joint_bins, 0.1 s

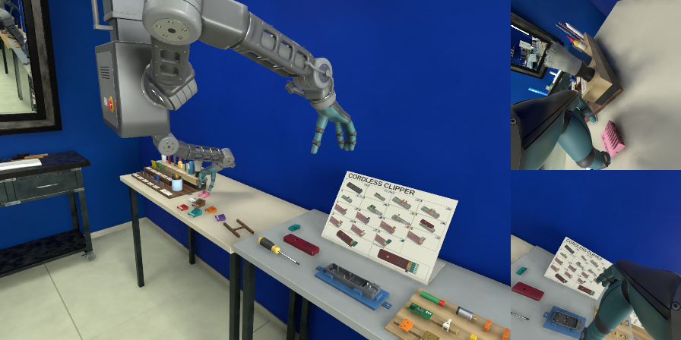R joints 38 126 -49 124 106 -34 8, 392 -509 1341, 0 0 -100, 100 0 0, 96, tips 15 -12 123, 21 106 124, 4 106 125, -13 107 122. L joints 23 12 -6 54 -16 -107 101, 430 411 911, -35 -13 -93, 37 -93 -1, 38, tips 15 -10 124, 15 -83 126, 6 -44 74, -10 -40 66. Torso joints 618. Base. Camera -262 -1103 1534, 54 79 -30, 83 -55 3

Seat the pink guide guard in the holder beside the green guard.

128 128 128 128 128 128 128 255 128 128 128 128 128 128 128 128 128 128 128 128 128 128 127 125 128 132 128 100 128 128 128 128 128 128 128 128 128 128 128 128 128 128 128 128
